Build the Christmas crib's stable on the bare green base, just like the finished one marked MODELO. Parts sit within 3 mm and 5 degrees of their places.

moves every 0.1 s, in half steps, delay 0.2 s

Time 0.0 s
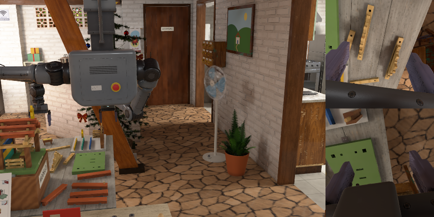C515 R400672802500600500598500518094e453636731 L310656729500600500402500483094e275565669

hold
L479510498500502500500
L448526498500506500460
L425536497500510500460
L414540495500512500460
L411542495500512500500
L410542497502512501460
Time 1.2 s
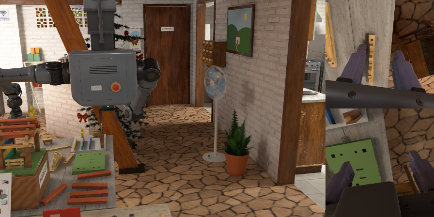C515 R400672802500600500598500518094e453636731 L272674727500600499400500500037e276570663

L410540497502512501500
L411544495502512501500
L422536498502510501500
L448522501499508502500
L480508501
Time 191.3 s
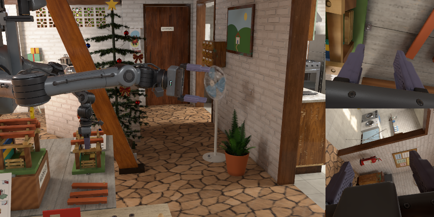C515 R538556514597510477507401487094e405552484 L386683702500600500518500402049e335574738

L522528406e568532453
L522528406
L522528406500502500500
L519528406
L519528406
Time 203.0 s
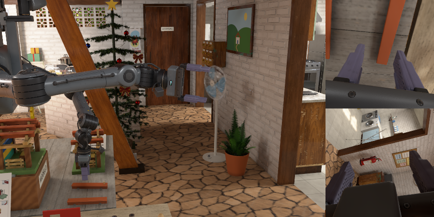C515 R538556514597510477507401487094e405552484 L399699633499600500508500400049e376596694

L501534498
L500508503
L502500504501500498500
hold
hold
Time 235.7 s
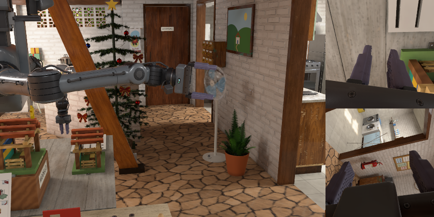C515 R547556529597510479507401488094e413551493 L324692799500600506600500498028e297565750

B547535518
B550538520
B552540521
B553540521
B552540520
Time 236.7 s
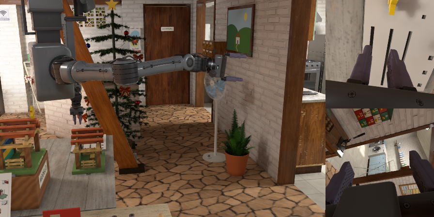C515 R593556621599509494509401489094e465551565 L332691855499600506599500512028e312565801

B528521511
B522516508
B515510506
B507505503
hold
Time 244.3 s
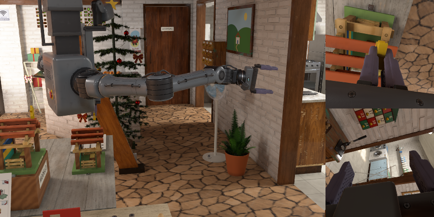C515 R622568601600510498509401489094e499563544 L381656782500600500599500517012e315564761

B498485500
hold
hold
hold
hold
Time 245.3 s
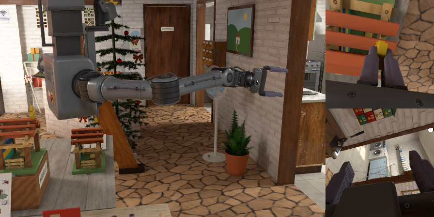C515 R627568589600510498509401489094e503563531 L386655770500600500599500517012e320564750

L541496438
L536498445
L523502467
L509506488
hold
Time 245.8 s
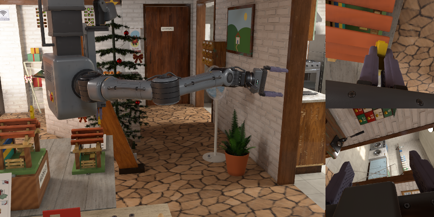C515 R627568588600510498509401489094e503563531 L394655757500600500599500517012e325564753

hold
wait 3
L500504500
L500510500500498500500
L500512500
L500510500
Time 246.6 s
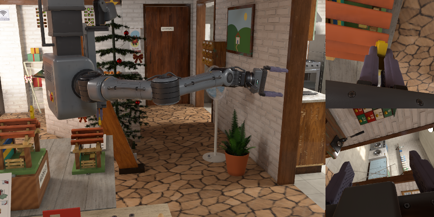C515 R627568588600510498509401489094e503563531 L395656757500600500599500517012e326565754

L500510500
L500510500
L500510500
L500512500
L500512500
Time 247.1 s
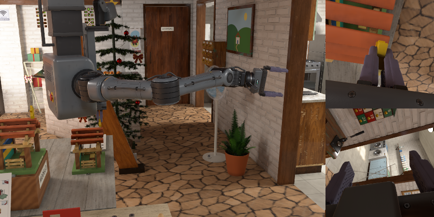C515 R627568588600510498509401489094e503563531 L395659757500600500598500518012e326565754

L500510500
hold
hold
L500502500500500500513
hold
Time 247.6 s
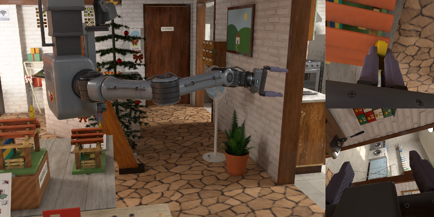C515 R627568588600510498509401489094e503563531 L395661757500600500598500518012e327565755

hold
hold
hold
hold
L500494500
L503466500
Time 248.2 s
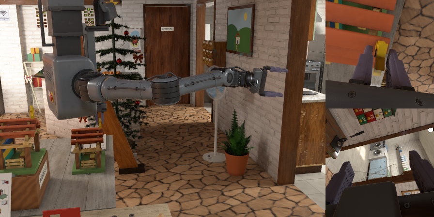C515 R627568588600510498509401489094e503563531 L395662757500600500598500518025e327566755

L503440500
L506438501
L508450501
L508456501e506488501
L510456503e507474502
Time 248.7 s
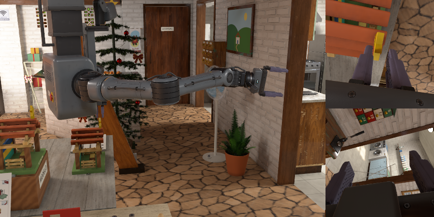C515 R627568588600510498509401489094e503563531 L396650757500600500598500518025e326564753

L515458503e515466506
L522462503e525464509
L525464503e525466509
L526466505500500500540e525472509
L531474507500500500540e527480512
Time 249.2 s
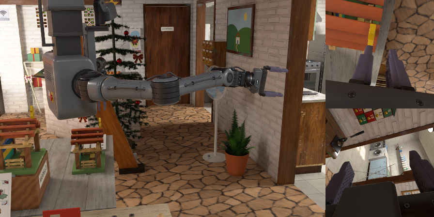C515 R627568588600510498509401489094e503563531 L400638757500600500598500518025e329557755

L535486506500500500540e534486514
L538492506500500500540e532490516
L536492507500500500540e533484513
L539492508500500500540e541456507
L553498510500500500540e564420501
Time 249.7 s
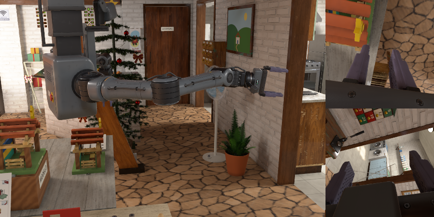C515 R627568588600510498509401489094e503563531 L409633759499600500598501518042e337552758

L566502510500500500531e583410496
L565516508e578442500
L551538506500500497500e565482505
L529540505
L511520504
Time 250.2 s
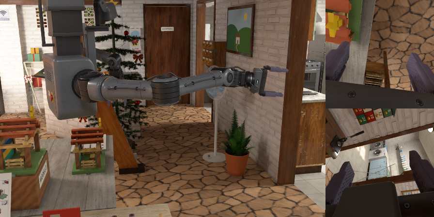C515 R627568589600509498509401489094e503563531 L424635761499600500598501518094e356535759

hold
hold
hold
hold
hold
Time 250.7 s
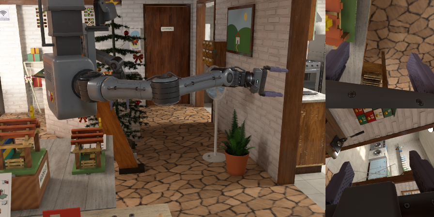C515 R627568588600510498509401489094e503563531 L427639762500600500598500518094e361535760

L498500501
hold
hold
hold
hold
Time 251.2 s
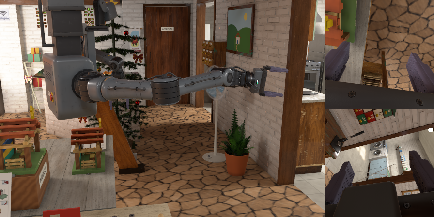C515 R627568588600510498509401489094e503563531 L427639762500600500598500518094e361535760

hold
hold
hold
hold
hold
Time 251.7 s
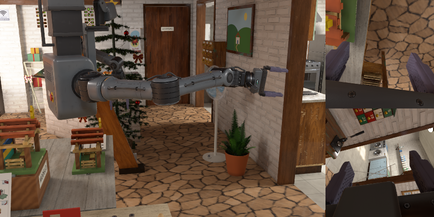C515 R627568588600510498509401489094e503563531 L427639762500600500598500518094e361535760

done
